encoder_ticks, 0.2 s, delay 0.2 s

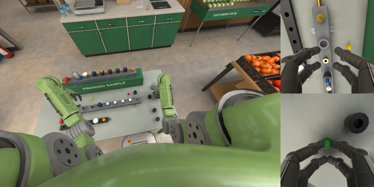R joints 8 8 -2 97 134 129 86, 459 -248 841, 0 0 -100, 76 65 0, 10, tips 18 -13 146, 18 13 146, -18 6 145, -18 -7 144. L joints 30 -7 57 63 122 146 -96, 452 411 971, 1 0 -100, 99 -12 1, 28, tips 18 22 147, 18 -22 146, -18 -22 146, -18 21 146. Torso joints 804. Base. Head -10 62. Camera 97 -11 1632, 46 -8 -88, -18 -98 0
2136,2136,2025,3154,3570,3517,3023,10,18,-13,146,18,13,146,-18,6,145,-18,-7,144,2391,1964,2692,2766,3430,3713,959,28,18,22,147,18,-22,146,-18,-22,146,-18,21,146,804,0,0,2048,1931,2752

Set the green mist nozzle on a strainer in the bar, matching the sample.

2137,2134,2037,3165,3546,3552,2999,0,18,-6,144,18,3,143,-18,1,143,-18,-2,142,2391,1964,2692,2766,3430,3713,959,28,18,22,146,18,-23,147,-18,-22,146,-18,22,146,804,0,0,2048,1930,2751
